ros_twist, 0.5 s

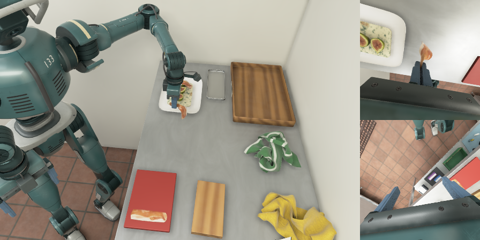R 369 -194 243, 0 0 -100, 0 100 0, 110. L 335 397 122, 1 -1 -100, 56 -83 2, 4. Base. Camera 867 -230 902, -43 54 -73, 76 64 3

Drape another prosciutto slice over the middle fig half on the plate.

right_twist: {linear: {x: 0.000, y: 0.000, z: 0.000}, angular: {x: 0.00, y: 0.00, z: 0.00}}
right_gripper: {position: 0.110}
left_twist: {linear: {x: -0.098, y: 0.210, z: -0.002}, angular: {x: 0.01, y: 0.00, z: -0.03}}
left_gripper: {position: 0.002}
cmd_vel: {linear: {x: 0.000, y: 0.000}, angular: {z: 0.000}}
